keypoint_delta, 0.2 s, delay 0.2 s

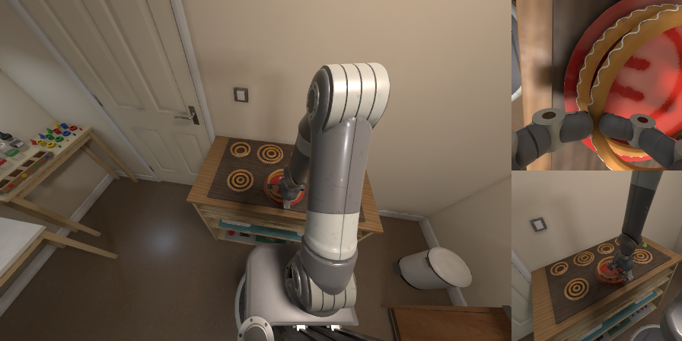R 160 800 441, 3 98 20, 11 -20 97, 5, tips 0 -16 158, 30 94 176, 0 12 161, -30 95 176. Base. Camera 872, 0 79 61, 100 0 0

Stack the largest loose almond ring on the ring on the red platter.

R500510500500498504499500495t500510494i500500500m500482489r500500500 B500500500
